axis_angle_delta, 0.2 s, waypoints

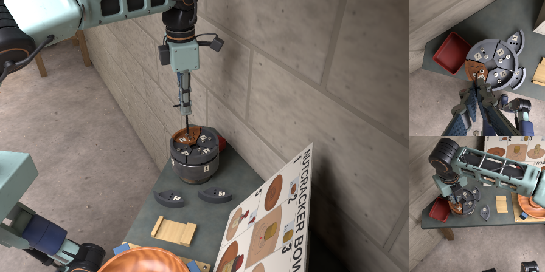R 500 280 200, 0 0 -100, 40 -92 0, 4. Base. Camera 670 -415 674, -14 77 -62, 99 16 -1

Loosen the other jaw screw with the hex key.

position: -0.1 0.2 0.0; rotation: 0.01 0.00 -1.00 28.9; gripper: 0.0
base: 0.0 0.0 0.0
